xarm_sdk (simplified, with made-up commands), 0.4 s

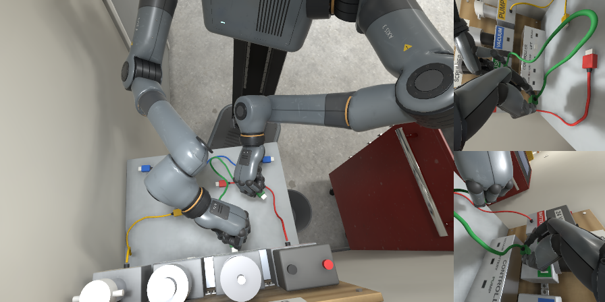R 633 117 185, 48 26 -84, -22 96 17, 6, tips 17 31 123, 25 62 124, 6 45 64, -14 43 57. L 485 140 115, 26 59 -76, -96 26 -13, 6, tips 14 -31 124, 25 -62 126, 6 -45 63, -14 -43 57. Base. Camera 656 113 792, -35 -12 -93, -32 95 -1
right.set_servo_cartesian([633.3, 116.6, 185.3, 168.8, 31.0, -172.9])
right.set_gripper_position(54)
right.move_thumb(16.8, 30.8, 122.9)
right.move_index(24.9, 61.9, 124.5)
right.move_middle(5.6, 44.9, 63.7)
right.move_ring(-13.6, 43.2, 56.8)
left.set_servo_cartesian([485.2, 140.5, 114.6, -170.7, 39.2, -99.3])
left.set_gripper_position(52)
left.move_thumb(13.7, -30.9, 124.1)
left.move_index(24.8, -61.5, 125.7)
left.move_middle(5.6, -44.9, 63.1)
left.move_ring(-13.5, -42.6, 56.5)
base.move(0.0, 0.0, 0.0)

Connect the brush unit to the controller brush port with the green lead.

right.set_servo_cartesian([641.2, 120.0, 184.6, 168.6, 31.2, -172.9])
right.set_gripper_position(0)
right.move_thumb(19.9, 44.6, 119.0)
right.move_index(23.9, 48.5, 119.7)
right.move_middle(5.6, 45.0, 63.2)
right.move_ring(-13.6, 43.2, 56.9)
left.set_gripper_position(0)
left.move_thumb(16.3, -40.9, 121.9)
left.move_index(23.8, -50.9, 122.5)
left.move_middle(5.6, -44.9, 63.4)
left.move_ring(-13.4, -42.2, 56.9)
